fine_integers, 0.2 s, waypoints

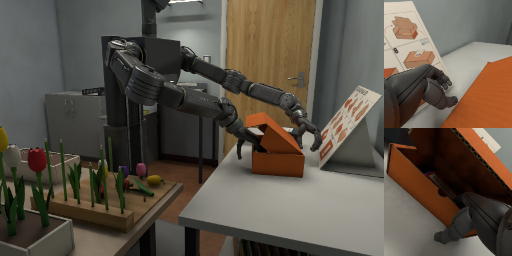R 544 -84 85, 5 3 -100, 94 35 6, 60, tips 13 4 104, 17 76 106, 3 77 105, -10 76 102, -23 78 91. L 717 29 116, -3 -50 -86, -98 17 -7, 25, tips 13 -20 104, 18 -58 105, 4 -58 105, -10 -59 102, -24 -60 92. Base. Camera 819 -1019 413, -47 85 -23, 88 48 0
54351,-8378,8532,17850,25609,858,6009,1287,355,10444,1736,7591,10563,310,7658,10466,-1027,7607,10249,-2331,7772,9077,71711,2892,11602,17420,-21082,5420,2527,1256,-2029,10438,1752,-5847,10489,353,-5785,10500,-1039,-5864,10206,-2365,-5968,9200,0,0,0

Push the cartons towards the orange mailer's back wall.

54844,-8210,7871,17852,25609,992,6006,1302,357,10442,1737,7571,10565,345,7601,10514,-1031,7588,10249,-2271,7711,9130,71810,2874,11536,17420,-21076,5405,2519,1225,-1970,10430,1749,-5852,10487,350,-5779,10503,-1061,-5906,10222,-2359,-5974,9198,3,8,3
